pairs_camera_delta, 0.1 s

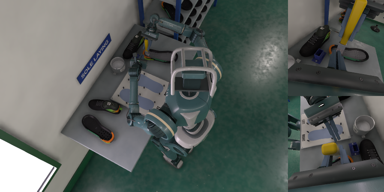R 17 -333 1849, -25 83 50, -88 -41 25, 21. L -12 -276 1865, 24 -60 77, 97 20 -15, 2. Base. Camera 1715, -6 -43 -90

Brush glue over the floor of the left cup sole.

R: position x=-1 y=+0 z=+0 grip=-21 | L: position x=-1 y=+0 z=+1 rotation rx=+0.0 ry=+0.1 rz=+0.0 grip=+4 | base forward=+3 left=+29 turn_left=+2.0
